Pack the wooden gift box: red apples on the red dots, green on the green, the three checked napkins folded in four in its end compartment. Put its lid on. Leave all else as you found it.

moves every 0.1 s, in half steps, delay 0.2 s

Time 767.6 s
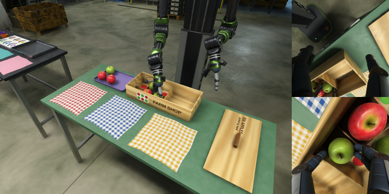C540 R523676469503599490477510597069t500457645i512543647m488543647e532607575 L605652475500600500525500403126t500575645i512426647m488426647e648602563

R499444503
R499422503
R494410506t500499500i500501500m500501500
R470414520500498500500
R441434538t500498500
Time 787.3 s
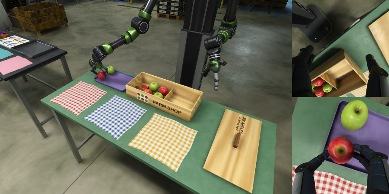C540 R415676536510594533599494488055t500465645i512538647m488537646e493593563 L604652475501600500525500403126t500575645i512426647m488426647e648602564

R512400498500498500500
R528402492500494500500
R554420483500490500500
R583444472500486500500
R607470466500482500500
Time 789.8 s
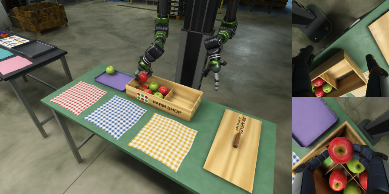C540 R498665507492594534592494539055t500465645i512538647m488537646e533607580 L605652475500600500525500403126t500575645i512426647m488426647e648602563

R501536502
R501530502
R501522502
R501512502
hold
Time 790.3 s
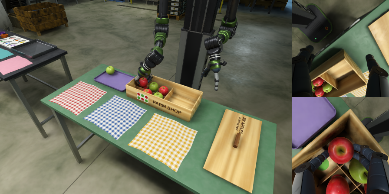C540 R498675507492594534592494539055t500465645i512538647m488537646e533607579 L605652475500600500525500403126t500575645i512426647m488426647e648602563

R501500502
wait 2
Rt500507499i500494499m500495499
Rt500499500i500499500m500499500
Rt500498500i500502500m500501500
Rt500498500i500503500m500503500
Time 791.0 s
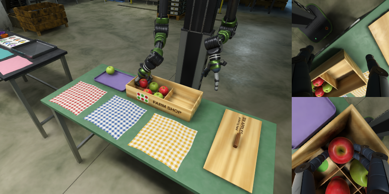C540 R498676507492594534592494539056t500465645i512539647m488537646e533607579 L605652475500600500525500403126t500575645i512426647m488426647e648602563

Rt500497500i500504500m500504500
R499500503t500494500i500504500m500505500
Rt500494500i500501500
Rm500502500
hold
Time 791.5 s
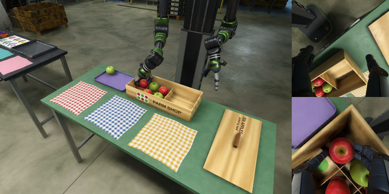C540 R498676507492594534592494539066t500459645i512543647m488542646e533607579 L605652475500600500525500403126t500575645i512426647m488426647e648602563

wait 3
R501492502
R501482502
R501464502
R501446502
R502426504
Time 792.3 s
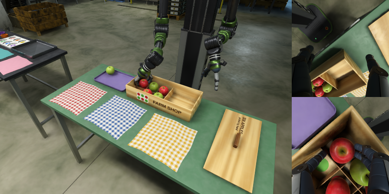C540 R498675507492594533592494539069t500457645i512542647m488543646e533607579 L605652475500600500525500403126t500575645i512426647m488426647e648602563

R498412505t500499500i500501500
R480410517497506504500
R457420534494512506500t500498500i500502500m500502500
R431446553490518507500
R413472566487522509500t500498500i500502500m500502500
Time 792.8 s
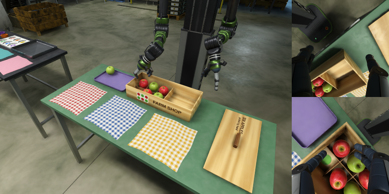C540 R497660507492594533592495538069t500456645i512543647m488543646e533608581 L605652475500600500525500403126t500575645i512426647m488426647e648602563

R403492574486526512500
R402498575486526512500t500498500i500502500m500502500
R402500575486526512500
R402498575485526510500t500497500i500503500m500503500
R401498573485528510500i500502500
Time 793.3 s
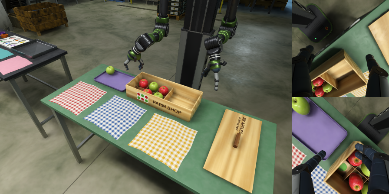C540 R479653521491596525597504522074t500454645i512545647m488545646e534608590 L605652475500600500525500403126t500575645i512426647m488426647e648602563

R402498575485528510500t500498500i500503500m500503500
R402500575485528510500i500502500
R401500573485526510500t500498500i500502500m500502500
R401498573484526508500
R401498573484528508500t500498500i500502500m500502500
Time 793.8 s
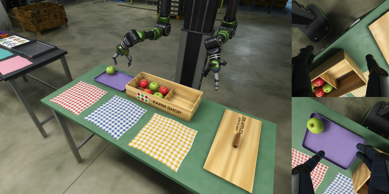C540 R457653537489598516599511501080t500451645i512548647m488548646e536608594 L605652475500600500525500403126t500575645i512426647m488426647e648602563

R402504572483528507500t500498500
R408514569485526506500
R427538554489520506500
R452564537493514504500
R478582518
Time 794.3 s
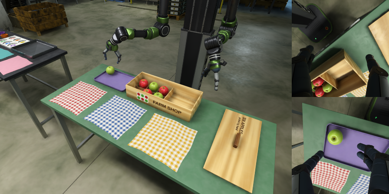C540 R435654552486599506597515478084t500448645i512550647m488550647e532608591 L605652475500600500525500403126t500575645i512426647m488426647e648602563

R492584506
R501576502
R503566501
R503548501
R503532501
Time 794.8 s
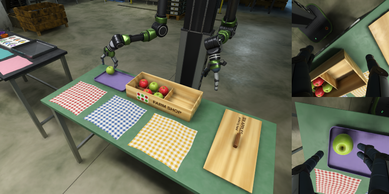C540 R428670557485599504595515472085t500448645i512550647m488550647e529608590 L604652475500600500525500403126t500575645i512426647m488426647e648602563

R501516502
hold
hold
Rt500505500i500496500m500496500
Rt500506500m500495500
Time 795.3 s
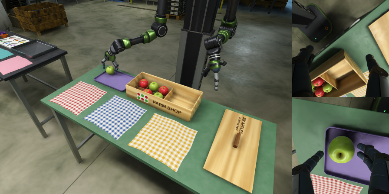C540 R428678557485599504595515472085t500448645i512550647m488550647e528608590 L604652475501600500525500403126t500575645i512426647m488426647e648602563

Rt500506500i500495500m500495500
Rt500506500i500495500m500495500
Rt500506500i500495500m500495500
Rt500505500i500495500m500495500
Rt500505500i500495500m500495500
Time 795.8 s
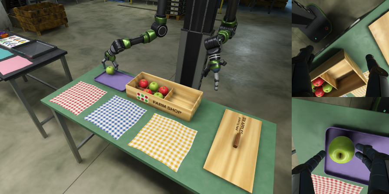C540 R428678557485599504595516472073t500455645i512545647m488545646e528608590 L604652475501600500525500403126t500575645i512426647m488426647e648602563

Rt500505500i500495500m500495500
Rt500505500i500500499m500495500
Rt500505500i500501500m500495500
Rt500502500i500497500m500498500
Rt500507499i500493500m500494500
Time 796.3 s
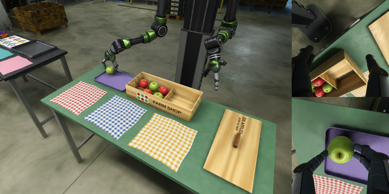C540 R428678557485599504595515472060t500463645i512541646m488539647e528608590 L605652475501600500525500403126t500575645i512426647m488426647e648602563

Rt500512498i500489499m500490499
Rt500513498m500489499
Rt500514497i500488498m500488498
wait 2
R503490501
R503480501
R503462501
R501446502
R501424502
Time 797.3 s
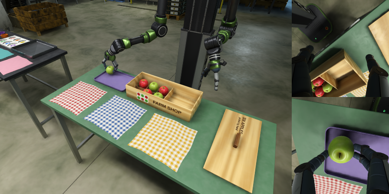C540 R429677557485599504595515472056t500464645i512539646m488537647e528608590 L604652475501600500525500403126t500575645i512426647m488426647e648602563

R503410501
R510400493500498500500
R521402480500494500500
R541422458500488500500
R561448436500484500500
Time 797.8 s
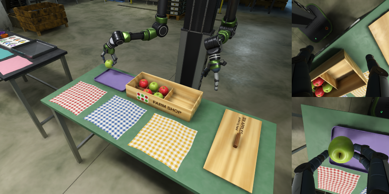C540 R429661556485599504595516472056t500464645i512539646m488537647e530608590 L604652475501600500525500403126t500575645i512426647m488426647e648602563

R576472421500480500500
R583488413500478500500
R584496410499476498500
R584498410499476498500
R584500410499476498500
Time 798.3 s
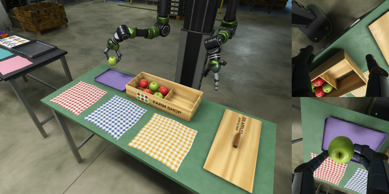C540 R441650543484599503597516484056t500464645i512539646m488537647e534608592 L605652475501600500525500403126t500575645i512426647m488426647e648602563

R586500409499476498500
R586498409499476498500
R584498410499476498500
R584498410500476500500
R584498410500476500500
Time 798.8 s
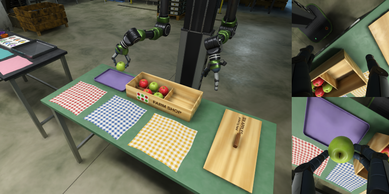C540 R459650522484599500599516502056t500464645i512539646m488537647e535608593 L605652475501600500525500403126t500575645i512426647m488426647e648602563

R584498410500476500500
R584500410497476499500
R582508416497478499500
R573522425499480498500
R552546445499486498500
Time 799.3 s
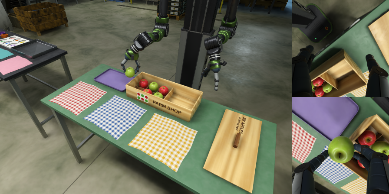C540 R476650504484599498597516518056t500464645i512539646m488537647e533608587 L605652475501600500525500403126t500575645i512426647m488426647e648602563

R531566468500490500500
R514576488
R504574500
R501562502497500499500
R499552503
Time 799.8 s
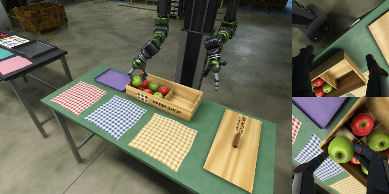C540 R488659490485599496594516530056t500464645i512539646m488537647e532608582 L605652475500600500525500403126t500575645i512426647m488426647e648602563

R501542502
R501538502
R501530502
R499522503
R499512503
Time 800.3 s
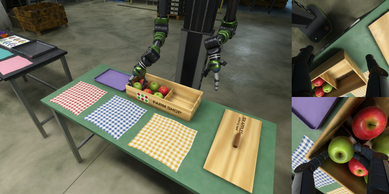C540 R488673490485599495594516530056t500464645i512539646m488537647e532608581 L605652475500600500525500403126t500575645i512426647m488426647e648602563

R501504502
hold
hold
hold
R501500502t500507499i500494499m500494499
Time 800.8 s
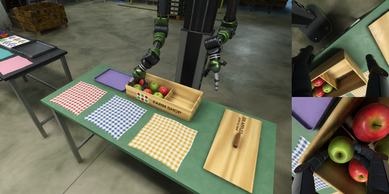C540 R488676490485599495594516530056t500464645i512539646m488537647e532608581 L605652475500600500525500403126t500575645i512426647m488426647e648602563

Rt500499500i500499500m500499500
Rt500499500i500501500m500501500
Rt500498500i500503500m500503500
Rt500497500i500504500m500504500
Rt500497500
Ri500501500
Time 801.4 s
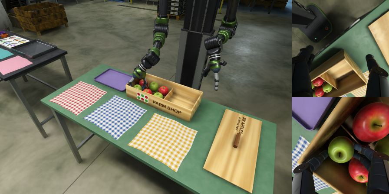C540 R488676490485599495594516530062t500462645i512541647m488540647e532608581 L605652475500600500525500403126t500575645i512426647m488426647e648602563

Rt500497500i500499500
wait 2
R499494503 L494496497500502500500t500499500i500501500m500501500
R501486502 L485494490t500497500i500503500m500503500
R502476504 L476490481500506500500t500494503i500505502m500505502
R502466504 L467486472500508500500t500497500i500503500m500503500
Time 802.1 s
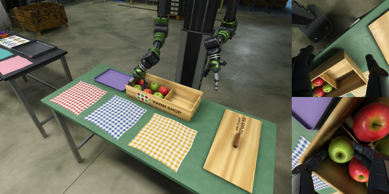C540 R488676490485599495594516530067t500457645i512542647m488542647e532608581 L604652474500600500525500403126t500574646i512427647m488427647e648602563

R501450502 L452480460500510500500t500497501i500503501m500503501
R501438502 L438474447500514500500t500490502i500508502m500508502
R500426500 L426470437500516500500t500498499i500503499m500503499
R500418500i500499500m500499500 L418468430498518501500t500496498i500505498m500505498
R495414491502498499500 L414466428498518501500t500501499i500497499m500497499
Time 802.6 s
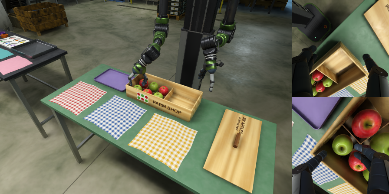C540 R488666490485599495594516530067t500457645i512542647m488542647e532608582 L594648466501600500518500402114t500566648i512434648m488434648e642606553

R491414480502494499500t500502500i500497500m500497500 L413466426500518500500t500492501i500505501m500505501
R484424461504490498500t500504500 L413464426500520500500t500495500i500505500m500505500
R477434444503486496500i500497500m500497500 L412464427501520502500t500492499i500510499m500510499
R472444429504482495500t500503500 L413466426499520503500t500493499i500508499m500508499
R468450422504480495500t500507500i500494500m500494500 L413466426498518501500t500491499i500510499m500510499
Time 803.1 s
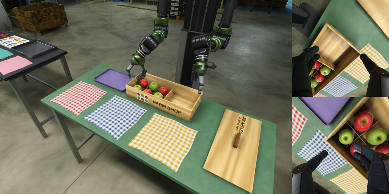C540 R486648485486599495593515534063t500460645i512540647m488540647e531607579 L575641449501600500503500400102t500560647i512440648m488440648e628608534

R467454420504480495500t500501500i500499500m500499500 L414466428498518501500t500499500i500501500m500501500
R466454418504480495500t500505500i500496500m500496500 L414464428498518501500t500493500i500507500m500507500
R468454418502480495500t500502500i500497500m500497500 L414464428498520501500t500497500i500504500m500504500
R467454420502478495500t500503500 L414464428500520500500t500490500i500508500m500508500
R467454420502478495500t500507499i500494499m500494499 L414464428501518502500t500494500
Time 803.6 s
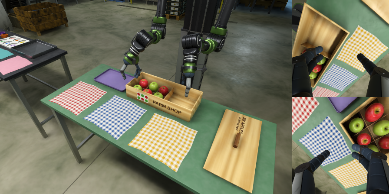C540 R479638468490599498587510548053t500465645i512536647m488535647e525602561 L556634433501600500489500401083t500550646i512450647m488450647e612605515

R467454420503478496500t500504500i500495500m500495500 L413464426499518503500t500494499i500506500m500506500
R468454418502480495500i500495500m500495500 L414466428499518503500t500498500i500503500m500503500
R469454419502480495500t500502500i500498500m500498500 L414466428498520501500t500492500i500510500m500510500
R470454421502480495500t500507499i500495499m500495499 L414464428498520501500t500488500i500512500m500512500
R470456426502480495500t500504500i500495500m500496500 L416464427498518501500t500488500i500512500m500512500
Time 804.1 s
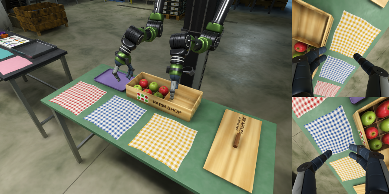C540 R472629449495600499579505562041t500470645i512529646m488529647e518592543 L536627416500600501475501403067t500542646i512458647m488458647e597594498

R472460431500482496500i500497500m500497500 L421466431498518501500t500497500i500502500m500502500
R475464441500484496500t500501501 L427468439498516501500t500491498i500507499m500507499
R481470451501488497500t500501500i500499500m500499500 L440472450499514503500t500496500i500504500m500504500
R485476463501490497500t500506499i500496499m500496499 L453478462499510503500t500495500i500505500m500505500
R491482475t500501500i500499500m500499500 L467484472499508503500t500497500i500505500m500505500
